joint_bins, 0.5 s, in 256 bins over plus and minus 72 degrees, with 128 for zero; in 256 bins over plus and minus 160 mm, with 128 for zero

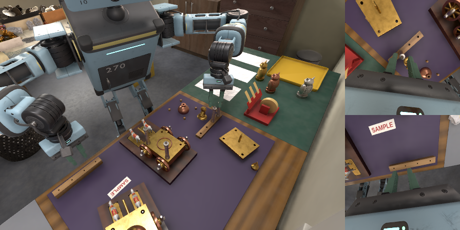R joints 121 63 -86 113 92 -93 32, 473 -318 883, 0 2 -100, 31 -95 -2, 26. L joints 128 55 -94 115 -92 76 -156, 513 225 886, 20 -15 -97, -60 -80 0, 28. Torso joints 337. Base. Camera 929 -213 1399, -62 35 -70, 52 86 -3

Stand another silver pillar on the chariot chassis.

128 128 128 128 128 128 128 61 124 127 126 127 123 124 129 65 129 128 128 128
